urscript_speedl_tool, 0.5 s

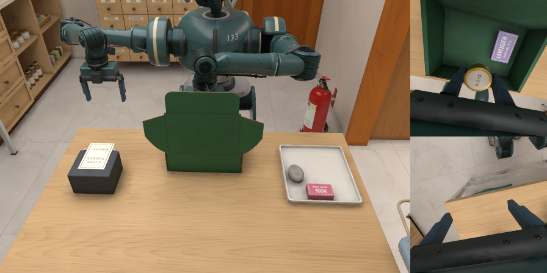R -350 615 999, 0 100 0, 100 0 -5, 110. L -12 634 866, 0 100 0, -100 0 7, 50. Base. Camera 742, -1 62 78, 100 2 0

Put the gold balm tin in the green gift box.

speedl(in_tool([0.000, 0.000, 0.000, 0.00, 0.00, 0.00]), a=5) # right
rq_move(0) # right
speedl(in_tool([0.001, 0.001, 0.042, 0.00, 0.00, 0.00]), a=5) # left
rq_move(161) # left
set_base([0.000, 0.000, 0.000])
